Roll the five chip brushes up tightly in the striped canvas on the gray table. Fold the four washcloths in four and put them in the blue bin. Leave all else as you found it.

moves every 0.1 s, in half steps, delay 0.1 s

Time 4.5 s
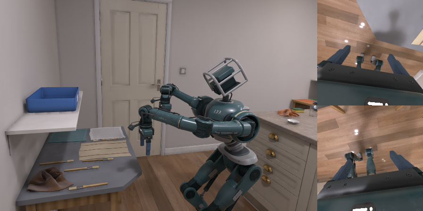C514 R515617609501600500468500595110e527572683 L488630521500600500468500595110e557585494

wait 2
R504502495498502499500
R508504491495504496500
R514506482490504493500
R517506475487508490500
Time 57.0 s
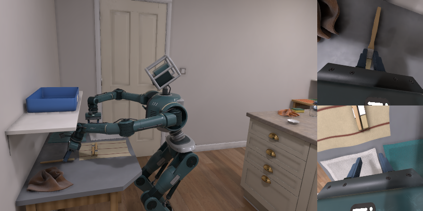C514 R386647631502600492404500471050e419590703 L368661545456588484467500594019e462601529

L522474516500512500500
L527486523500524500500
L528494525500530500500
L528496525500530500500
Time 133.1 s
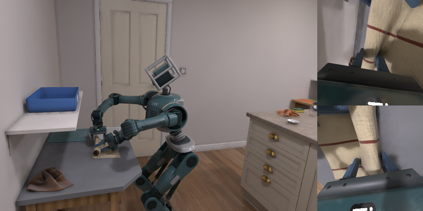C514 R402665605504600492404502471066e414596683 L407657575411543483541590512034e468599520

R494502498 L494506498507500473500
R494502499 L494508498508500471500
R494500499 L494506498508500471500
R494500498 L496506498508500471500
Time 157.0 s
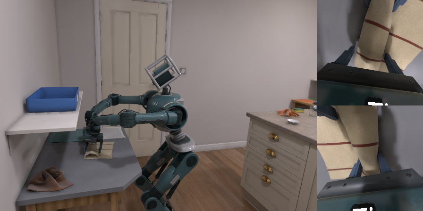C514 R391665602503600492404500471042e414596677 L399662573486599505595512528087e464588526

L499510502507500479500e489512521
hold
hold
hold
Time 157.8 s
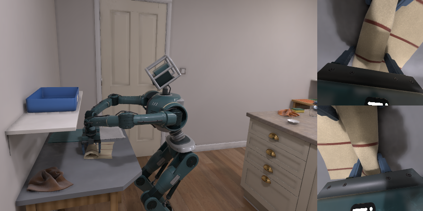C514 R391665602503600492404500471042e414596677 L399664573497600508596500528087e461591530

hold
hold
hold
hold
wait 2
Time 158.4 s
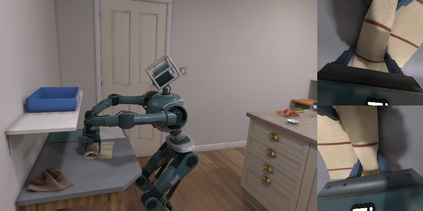C514 R391665602503600492404500471042e414596677 L399664573497600508596500528087e462591530

R500500500500500500512
hold
L500500500
hold
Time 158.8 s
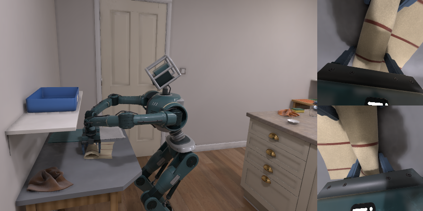C514 R391665602503600492404500471054e414596677 L399664573498600508596500528087e461591530

L500500500500500500496
R502488501502502501500 L500488500498502499500
R502472501502506501500 L502472501496506498494
R504460500504508502500 L504460502496508500500
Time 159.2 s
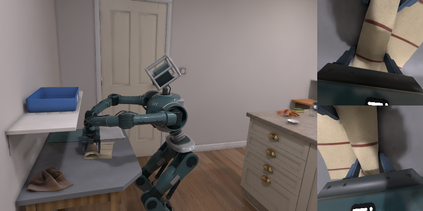C514 R391665602502600492404500472054e414596677 L399663573498600508596500528083e461591530

R504458500504508500496 L504460502496508500487
R512472503504506502500 L510474502496506500500
R522490509503506503494 L520490504496506505483
R529500513502506505500 L527500503496506509500
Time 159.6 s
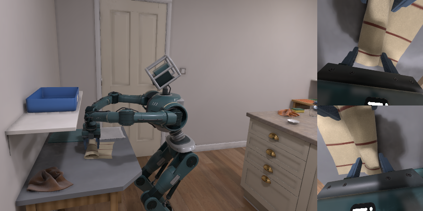C514 R392657602501600495403500477050e414592677 L400655573498600505597501523067e462587530

R529502513502506505497 L527502503496504509482
R529504513503504503500 L526502505494504508500e513482486
R531504513503504503496e502488512 L527502507494504508482e512482488
R529502513503504503500 L526502505496504509500e513486486
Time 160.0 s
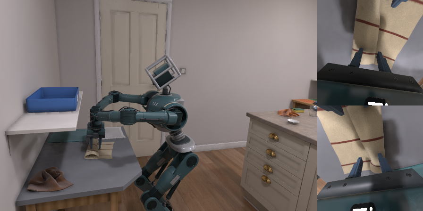C514 R398657605497600496402497481045e414591680 L406656574492600501598508519040e465584526

R529500513502506505497 L527502503497504507483
R529502513 L527502503497504507500
R529502513501504503500 L526502505494504508500
R520512509501504503500 L520510504
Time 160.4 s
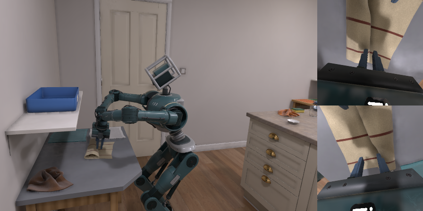C514 R405657608494600498401494484038e415589683 L412656575485599499598515516014e468581523

R509524504 L508524501499502502500
R502532501 L500532500
R500534500 L500534500
R500526500 L500526500
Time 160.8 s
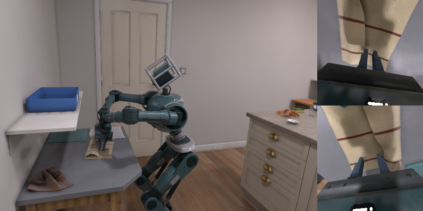C514 R407662609493600498401492486038e415591683 L414660576483598498598517514014e468583522

R500516500 L500516500
R501510498 L500508500
R500508500 L500508500
R500506500 L500506500
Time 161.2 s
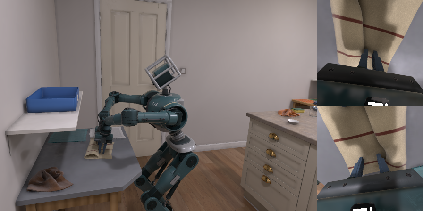C514 R408666609493600499401493486038e414593683 L414664576483598497598517514014e467585522

hold
L500504500
hold
hold
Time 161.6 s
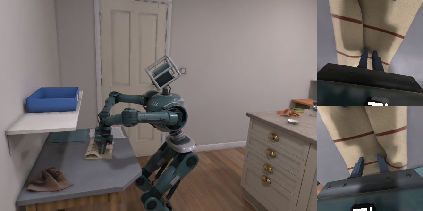C514 R408666609493600498401493486038e414593683 L414665576483598498598517514014e467585522

hold
hold
hold
hold
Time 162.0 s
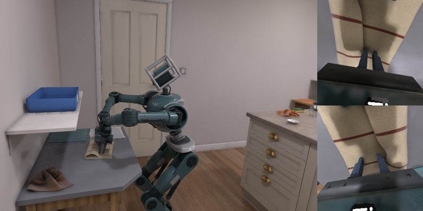C514 R408666609493600498401493486038e414593683 L414665576483598498598517514014e467585522

hold
hold
hold
hold
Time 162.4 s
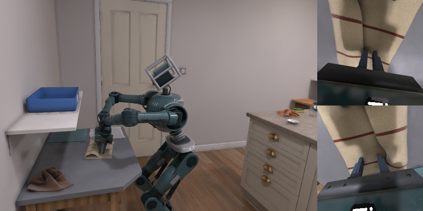C514 R408666609493600498401493486038e414593683 L414665576483598498598517514014e467585522

hold
hold
hold
hold
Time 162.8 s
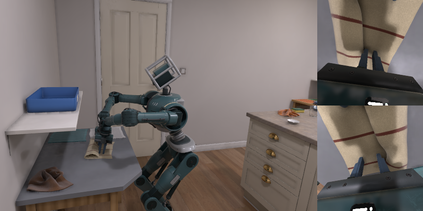C514 R408666609493600498401493486038e414593683 L414665576483598497598517514014e467585522

hold
hold
hold
hold
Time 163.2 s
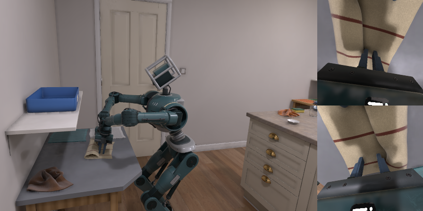C514 R408666609493600498401493486038e414593683 L414665576483598497598517514014e467585522

hold
hold
hold
hold
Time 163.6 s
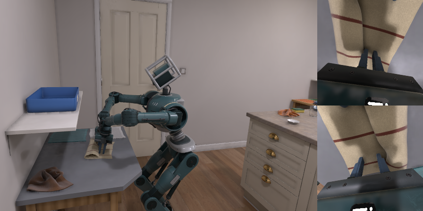C514 R408666609493600498401493486038e414593683 L414665576483598497598517514014e467585522

hold
hold
hold
R498502499502500501504 L500504500500500500507
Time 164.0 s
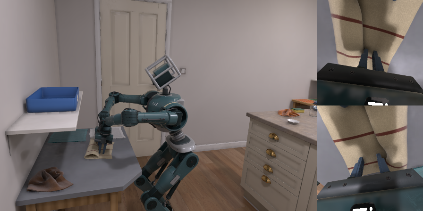C514 R408666609493600498401493486038e414593683 L414665576483598497598517514014e467585522

L496504498500500496500
R496502500500500500506 L494504499502500490510
R496504500 L494504499502500490500
R496504500501500498503 L494504499501500492507
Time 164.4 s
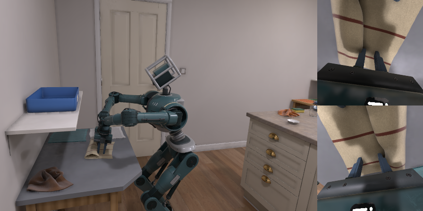C514 R407666609493600499401493486045e414593682 L413665575486599498598514514028e466586523

R496504500 L492504499501500494500e493498510
R496504500501500498504 L492504499501500494507
R494502499 L492504499500500496500
R494502498500500500503 L492504499500500496507
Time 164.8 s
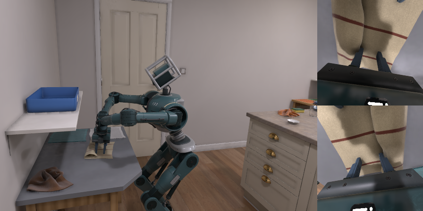C514 R406666609494600499401494486052e414594682 L412665575491600499599509514042e465586525

R494502498 L492504499
R496502500500500500503 L492504499501500498506
R496502500 L492502499501500498500
R496502500500500500504 L492504499501500498507
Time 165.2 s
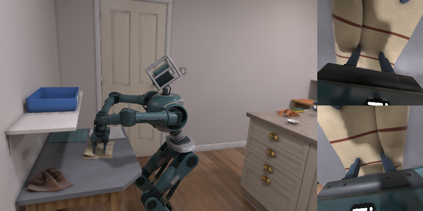C514 R406666608495600500401495486058e414594682 L410665575494600499599507514055e464587526

R496502498 L492502499
R496502498 L494502499501500498500
L494502499
hold
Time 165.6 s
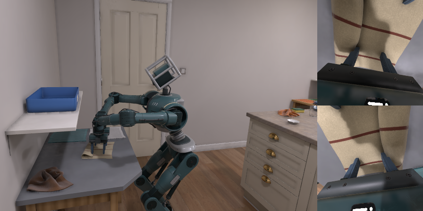C514 R405666608495600500401495486062e414594682 L409665575495600499599505514062e463587527

R498502499500500500500
hold
hold
R500502500
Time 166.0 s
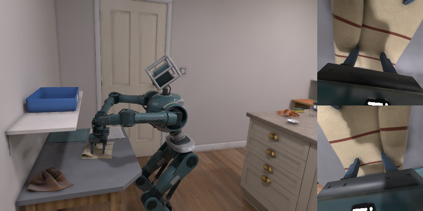C514 R405666608495600500401495486062e414594682 L408665575495600499599505514062e463588527

R500502500500500500504 L498502499500500500505
R497502501
R496504500498500499508 L496502500500500500506
R494504499e500498500 L494504499
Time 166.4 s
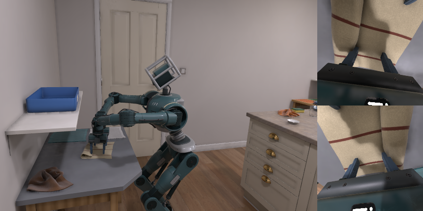C514 R404666608495600500401495486070e414594682 L408665575495600499599505514070e463588527

R494504499500500500505e500494496 L494504499500500500505
R492504499 L494504499
R494504498500500500505 L494504499500500500505
R494502499 L492504499
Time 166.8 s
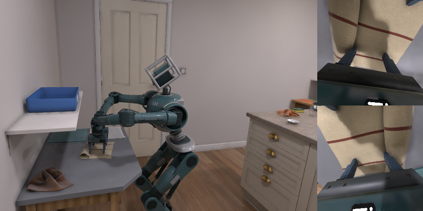C514 R403666608496600499401496486080e414593681 L407665575496600500599504514080e463588528

R494502499500500500505 L494504499500500500505
R492502499 L494502499
R494502498 L494502499
R496502498
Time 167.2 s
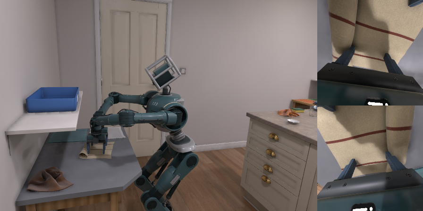C514 R402666608497600500401497486086e414593681 L406665575496600500599504514086e462588529

hold
hold
R502500501500500500492 L503500499500500500492
R504496500500500500490 L506496501498500499490
R506492501500500500490 L508492501498500499490
